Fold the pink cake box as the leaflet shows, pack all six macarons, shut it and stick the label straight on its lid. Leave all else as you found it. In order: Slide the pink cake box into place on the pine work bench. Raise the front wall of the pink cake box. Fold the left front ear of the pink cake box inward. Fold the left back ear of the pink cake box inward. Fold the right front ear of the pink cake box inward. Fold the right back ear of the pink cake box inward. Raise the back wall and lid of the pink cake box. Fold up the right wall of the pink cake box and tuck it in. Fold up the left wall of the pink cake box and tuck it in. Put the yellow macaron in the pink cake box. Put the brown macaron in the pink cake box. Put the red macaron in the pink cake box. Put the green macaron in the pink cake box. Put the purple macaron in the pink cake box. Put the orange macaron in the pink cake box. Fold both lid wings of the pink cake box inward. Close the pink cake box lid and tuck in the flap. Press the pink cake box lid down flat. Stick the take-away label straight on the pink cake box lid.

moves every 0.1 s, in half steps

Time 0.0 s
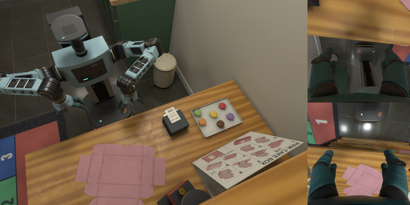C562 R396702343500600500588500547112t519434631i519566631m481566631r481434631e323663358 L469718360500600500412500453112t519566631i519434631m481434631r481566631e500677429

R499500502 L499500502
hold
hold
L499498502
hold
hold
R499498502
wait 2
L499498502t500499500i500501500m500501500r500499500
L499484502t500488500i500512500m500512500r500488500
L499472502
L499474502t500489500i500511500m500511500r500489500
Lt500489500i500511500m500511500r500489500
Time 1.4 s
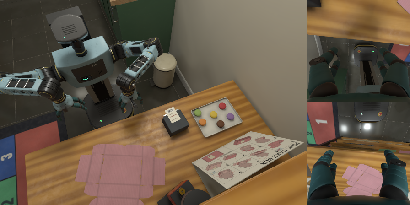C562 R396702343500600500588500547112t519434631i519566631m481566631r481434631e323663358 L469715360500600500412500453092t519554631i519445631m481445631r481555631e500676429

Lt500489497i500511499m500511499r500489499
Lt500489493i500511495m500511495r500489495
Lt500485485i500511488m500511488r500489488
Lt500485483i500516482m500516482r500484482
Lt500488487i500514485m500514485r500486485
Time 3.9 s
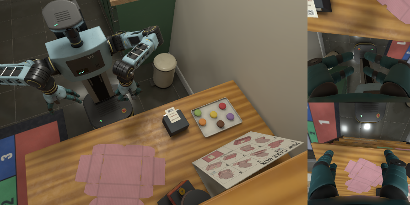C562 R396682343500600500588500547112t519434631i519566631m481566631r481434631e323644358 L469694360500600500412500453020t519518609i519482609m481482609r481518609e499656429

R499444502e503446499 L499444502e499446497
R499448502e501446498 L499446502e501448498
R499444502e503446499 L499444502e499446497
R499446502e501446498 L499448502e500448500
R498446504e503446499 L499446502e500446500
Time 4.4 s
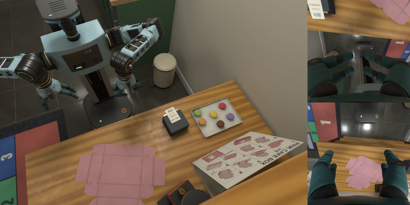C562 R396670342500600500588500547112t519434631i519566631m481566631r481434631e323632358 L469682360500600500412500453020t519518609i519482609m481482609r481518609e499645429

R498446504e503446499 L499444502e500446500
R499446502e503446499 L499446502e501448498
R499446502e503446499 L498446504e501448498
R499446502e503446499 L498446504e501448498
R501446503e503446499 L499446502e500446500
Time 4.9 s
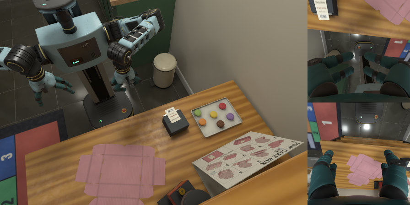C562 R396659342500600500588500547112t519434631i519566631m481566631r481434631e323621358 L469670360500600500412500453020t519518609i519482609m481482609r481518609e499633429

R501448503e501448498 L499448502e500446500
R499454502e501450498 L499454502e501450498
R498464504e499456497 L499464502e503458499
R498476504e499470497 L501476503e503472499
hold
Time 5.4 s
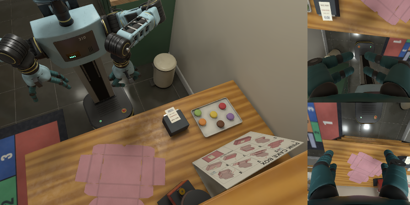C562 R396650343500600500588500547112t519434631i519566631m481566631r481434631e323611358 L469662360500600500412500453020t519518609i519482609m481482609r481518609e500623429

R499494502
hold
hold
hold
hold
B506498498
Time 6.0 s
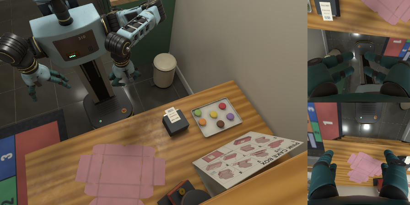C562 R396649343500600500588500547112t519434631i519566631m481566631r481434631e323610358 L470661360500600500412500453020t519518609i519482609m481482609r481518609e500623429

B516494494
B527489489
B536485485
B543482482
B547481481
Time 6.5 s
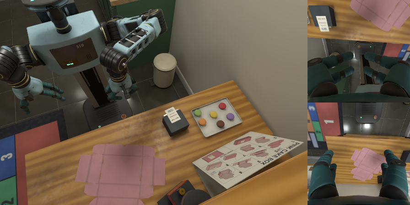C562 R393649325500600500590500543112t519434631i519566631m481566631r481434631e321610344 L467661340500600500410500457020t519518609i519482609m481482609r481518609e500623407

B547481482
B543483483
B535486485
B526489489
B515494494
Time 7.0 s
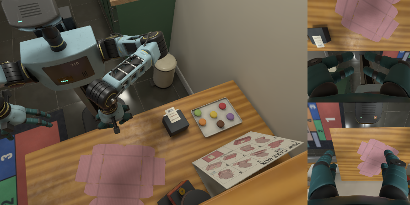C562 R388650301500600500593500537112t519434631i519566631m481566631r481434631e316610325 L463661311500600501407500463020t519518609i519482609m481482609r481518609e500623378

hold
hold
hold
L500500500
hold
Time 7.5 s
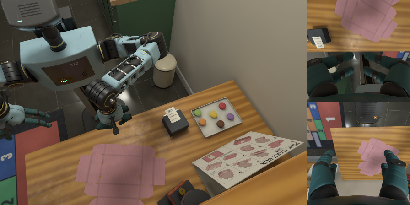C562 R388649302500600500593500537112t519434631i519566631m481566631r481434631e316610324 L463661312500600500407500463020t519518609i519482609m481482609r481518609e500623376

hold
hold
hold
E500501
E502515
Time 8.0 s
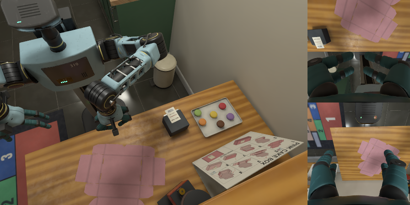C562 R387649301500600500593500537112t519434631i519566631m481566631r481434631e316610324 L462661311500600500407500463020t519518609i519482609m481482609r481518609e500623376

R500500500 L500500500 E505539
E508558
E508560
E505541
hold
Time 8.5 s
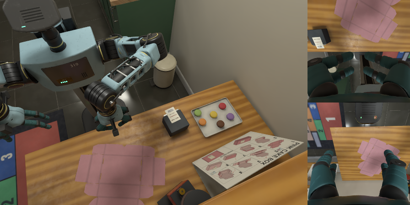C562 R387649301500600500593500537112t519434631i519566631m481566631r481434631e316610324 L462661311500600500407500463020t519518609i519482609m481482609r481518609e500623376

hold
hold
hold
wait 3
L499502502500504500500
L499508502501512498500
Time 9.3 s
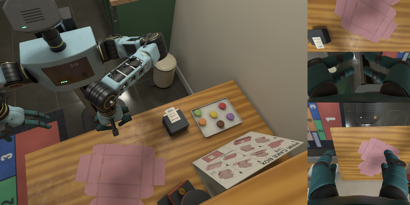C562 R387649301500600500593500537112t519434631i519566631m481566631r481434631e316610324 L462661311500600500407500463020t519518609i519482609m481482609r481518609e500623376

L500518500501524496500
L502530501500538494500
L502540501501552492500e503512493
L502550501502566490500e502514490
L499560502504582489500e503518486
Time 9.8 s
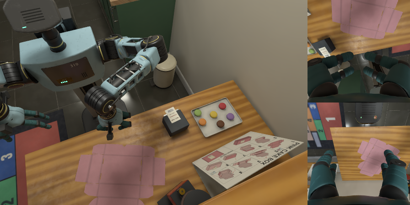C562 R387649301500600500593500537112t519434631i519566631m481566631r481434631e316610324 L463668310505600501400505493020t519518609i519482609m481482609r481518609e500625374

L499568502507594488500e504524484
L499576504509608487500e505528482
L495582507512618485500e505532482
L491586512517630485500e505536481
L490590515518638486500e506538483
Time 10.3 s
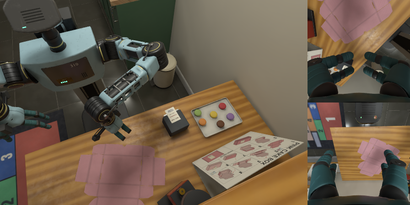C562 R387649301500600500593500537112t519434631i519566631m481566631r481434631e316610324 L463685311516599500427512567020t519518609i519482609m481482609r481518609e502631371

L486592518522646487500e506540483
L483592521524654488500e506542485
L477590526527658487500
L471590530528660487500
L467586535528662487500
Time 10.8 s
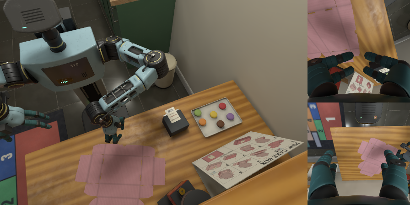C562 R387649301500600500593500537112t519434631i519566631m481566631r481434631e316610324 L459705315524597495531497595020t519518609i519482609m481482609r481518609e503640367

L463582539528662489500
L460574542528660489500
L457568545526654489500e504544491
L456562547523648490500e503546493
L454556547521640491500e506544496
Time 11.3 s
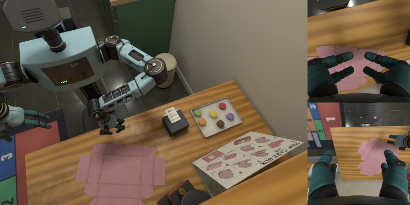C562 R387649301500600500593500537112t519434631i519566631m481566631r481434631e316610324 L450721323522597487598479507020t519518609i519482609m481482609r481518609e503649365

L456548547518632492500e501536496
L457540545516620493500e504536500
L460532542510608495500e502530501
L463528539508594497500e502528501
L469520535506578496500e503524499
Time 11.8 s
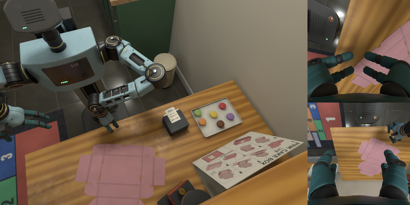C562 R387649301500600500593500537112t519434631i519566631m481566631r481434631e316610324 L441730332513598482565478428020t519518609i519482609m481482609r481518609e504656365

L474516529505564498500
L481510523503548499500
L488506515503530499500
L494504510500516500500
L496502505500506500500
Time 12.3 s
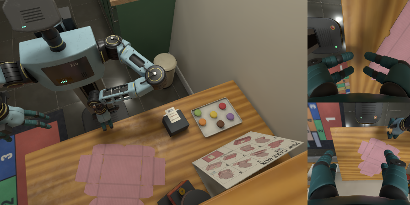C562 R387649301500600500593500537112t519434631i519566631m481566631r481434631e316610324 L437732336508598481537479410020t519518609i519482609m481482609r481518609e504658365

hold
hold
hold
R503502503501498498500
R516508504504496495500
R536516507509490487500
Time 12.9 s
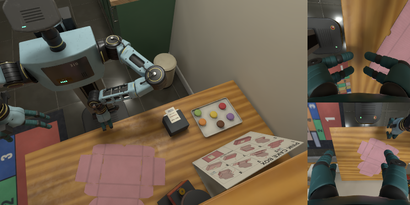C562 R388650301501600501593499538112t519434631i519566631m481566631r481434631e316610324 L437732336508598481537479409020t519518609i519482609m481482609r481518609e504658364

R558528510515484478500e516512480
R582538515519480467500e521516474
R606546520525476456500e526524465
R627548526530476445500e532532457
R646546526532478433500e536540452
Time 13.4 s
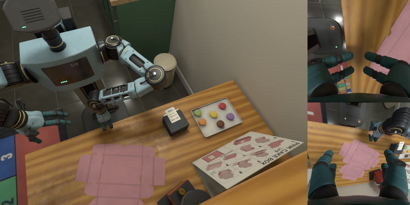C562 R407658305523596518582471549112t519434631i519566631m481566631r481434631e322614317 L437732336508598481537479409020t519518609i519482609m481482609r481518609e504658365

R662542526534486423500e538550446
R669536518534496417500e541562443
R673532502532510412500e542574441
R667534479529526413500e544586442
R656544451525544418500e542598446
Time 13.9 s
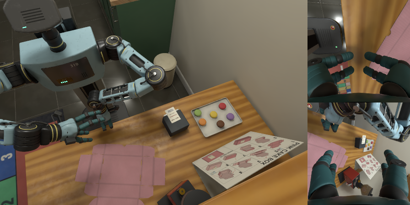C562 R444665308569561539549421537112t519434631i519566631m481566631r481434631e332626306 L437732336508598481537479409020t519518609i519482609m481482609r481518609e504658364

R637566424519562428500e545608451
R612600399513578445500e546620458
R582642388506590468500
R546688391495594496500e547642478
R511724404485594527500e555640491
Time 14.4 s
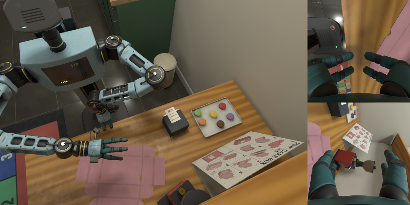C562 R469687287596528497528405510112t519434631i519566631m481566631r481434631e343651298 L437732336508598481537479409020t519518609i519482609m481482609r481518609e504658364

R477744414478586558500e562632505
R447730420477574588500e571606515
R426686424485556606500e574572520
R415634433500540611500e578538521
R414580452516524603500e574508518
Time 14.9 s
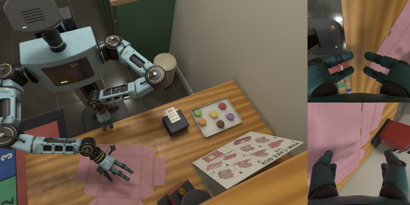C562 R461729268560563451572431499112t519434631i519566631m481566631r481434631e356671300 L437732336508598481537479409020t519518609i519482609m481482609r481518609e504658364

R423538477532512589500 L499498502
R437508501543502572500
R453492522550494558500
R468480539552488544500e556480517
R480474546551484530500e547480516
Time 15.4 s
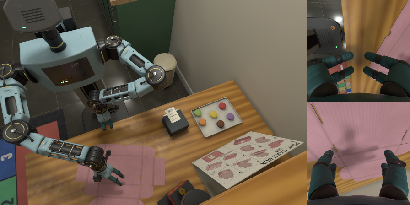C562 R445736266509596473598487486112t519434631i519566631m481566631r481434631e368668303 L437732336508598481537479409020t519518609i519482609m481482609r481518609e504658365

R488472547546482520500e539482515
R494474543538484513500e531488514
R496478533528488506500
R498484521518492505500
hold
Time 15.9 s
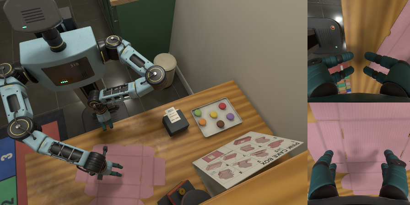C562 R444731275500600499600500495112t519434631i519566631m481566631r481434631e373665305 L437732336508598481537479409020t519518609i519482609m481482609r481518609e504658365

R498496506
hold
hold
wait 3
R497498503
hold
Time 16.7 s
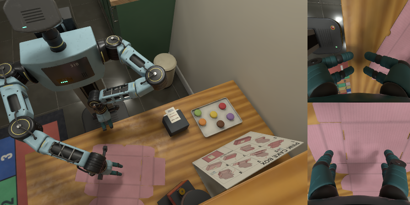C562 R444731275499600500600501496112t519434631i519566631m481566631r481434631e374665305 L437732336508598481537479409020t519518609i519482609m481482609r481518609e504658365

R495498502
hold
hold
hold
R500524517
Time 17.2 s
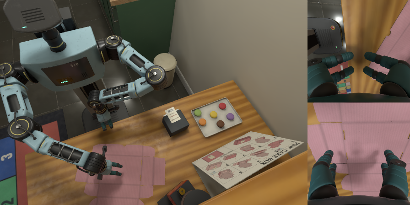C562 R443731275500600500600500496112t519434631i519566631m481566631r481434631e374665305 L437732336508598481537479409020t519518609i519482609m481482609r481518609e504658365

R502550533499500497500
R502570546
R502572546
R500568532
R499560519
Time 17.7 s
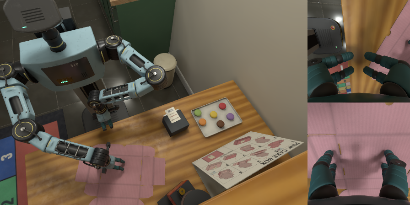C562 R444744283500600500600500496112t519434631i519566631m481566631r481434631e373672306 L437732336508598481537479409020t519518609i519482609m481482609r481518609e504658365

R499540508
R495518507500498500500e501504503
R471512519500484500500e472498485
R445514537500468500500e434494470
R421512549500458500500e411492464
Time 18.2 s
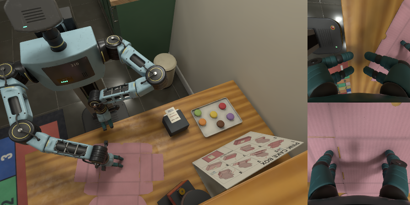C562 R440748287500600499600500507112t518434631i519568630m481567630r481434631e369672304 L437732337508598481537479409020t519518609i519482609m481482609r481518609e504658365

R410512555503454499500m500498501e405492468
R407512556503452499500i500497501
R413514554503454499500
R435514539502468501500i500496501m500497501
R464508520i500496502
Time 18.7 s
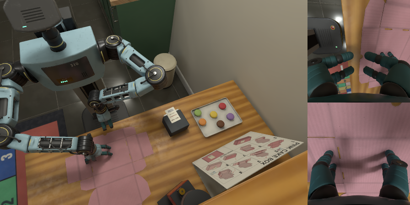C562 R424748296500600498593500536112t518434631i519568630m481567631r481434631e351669299 L437732337508598481537479409020t519518609i519482609m481482609r481518609e504658365

R487488501
R499468485i500496502m500497501
R509474465t501500500i500496502
R516492453i500499500m500500501
R514520465i500501499m500501500
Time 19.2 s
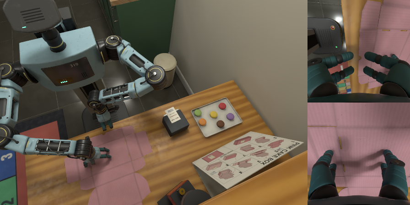C562 R425745291500600500593500537112t519434631i519564632m481565632r481434631e351668299 L437732336508598481537479409020t519518609i519482609m481482609r481518609e504658365

R508534479i500502499
R502528494t499500500
hold
R498514499500500500500i500501500
hold
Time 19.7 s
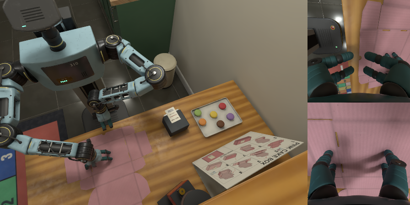C562 R426748289501600500593500537112t519433631i519565631m481566631r481433631e353670299 L437732337508598480537479409020t519518609i519482609m481482609r481518609e504658365

hold
hold
R497514503t499501501r500501501 L506528485489502496500
R496514505i500501500r500502501 L512558470479504492500
Rt499502501 L513584466478506491500
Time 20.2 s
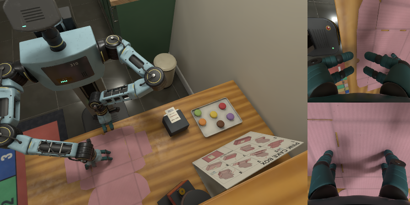C562 R426747289500600500593500537112t518433631i519566631m481566631r481433631e353671299 L438738333510596474535472410020t519518609i519482609m481482609r481518609e503660364

Ri500502499 L510592474483504494500
Rm500500499 L506580483
L504562489494502498500
L507536481
Rm500499500 L509514476
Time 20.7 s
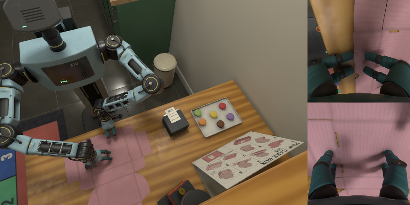C562 R426748289500600499593500537112t518434631i519566631m481567630r481434631e353670299 L440752329512594469532466412019t519518609i519483608m481483608r481518609e500668362

Rt500502500m500499501 L509490478
Ri500501500 L506474485i500499501
L504462484
L505456481
L508454475i500504499
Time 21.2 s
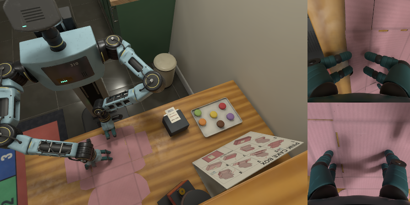C562 R426748289500600499593500537112t518434631i519567631m481567631r481434631e353671299 L441745326512594468532466412022t519518609i519480610m481480610r481518609e502665363

L512456468
Rm500498501 L517460466i500501499
Rt500501501 L526464461
L536476456
Ri500499500r500502500 L540490451
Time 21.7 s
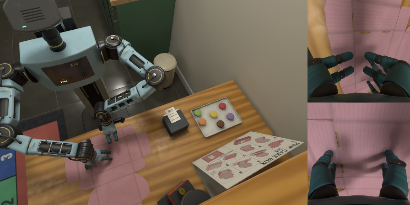C562 R426748289500600499593500537112t519434631i519567631m481567631r481434631e353670299 L446738318512594468532466412020t519518609i519482609m481482609r481518609e504660365

Rm500498501 L537506448
Rt500502501 L529522447
Rr500502501 L521538452
L515546461
Ri500499501 L510536474
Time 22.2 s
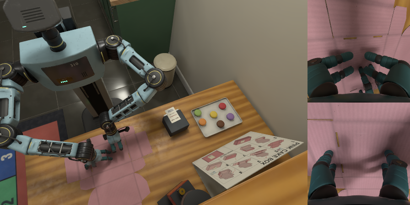C562 R426748289500600499593500537112t519434631i519566631m481567631r481434631e353670299 L452744308512594469532466411020t519518609i519482609m481482609r481518609e503662364

Rm500497501 L504512489
Rr500503501 L497462507
Rm500497502 L493420523499496502500t500506500i500494500m500494500r500506500
Rr500503502 L500416528503486510500t500510504i500489504m500489504r500511504
L511436528508476518500
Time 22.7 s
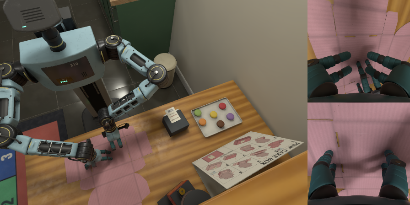C562 R426748289501600499593500537112t519434631i519566631m481567631r481434631e353670299 L452735310511594469537467413034t519525612i519475611m481475611r481524611e505658367

Rm500497501e502506501 L518464524512468524500i500494503e529484537
L522480521513466527500
L525488518513464527500t500501500m500499500
L525490518513464527500
Rt500503501 L525490518513464527500
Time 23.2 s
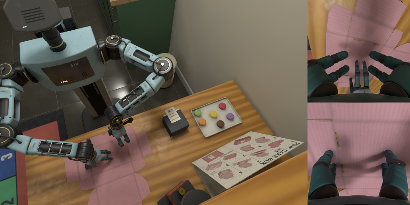C562 R426747289500600499593500537112t519434631i519566631m481566631r481433631e353670299 L457730315498598479563485424041t519529613i519472613m481471613r481528613e511657376

L525492518513464527500
L526492516513464527500
L526492516515464527500
Rr500504501 L525492518513464527500
L524492520513464527500
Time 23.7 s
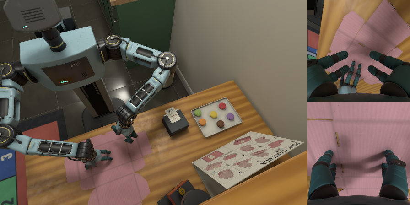C562 R426747289500600499593500537112t519434631i519566631m481566631r481434631e353670299 L462729319483598486582506443041t519529613i519472613m481471613r481528613e516659385

L519494522513464527500
L514494525513464527500
L504498529513464527500
L498502533513464527500
Ri500498501 L493504536513464527500
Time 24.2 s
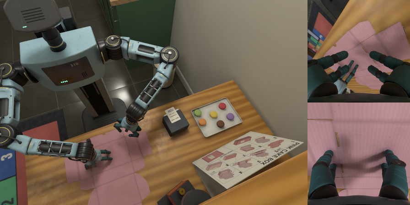C562 R426748289501600499593500537112t519434631i519566631m481566631r481434631e353670299 L464728325467594488591527469041t519529613i519472613m481471613r481528613e519661395

Rm500497500 L490504537513464527500
L490504537513464527500
L488502536513464528500
Rt499503502m500497501 L490504537513464528500
L489504539513464528500
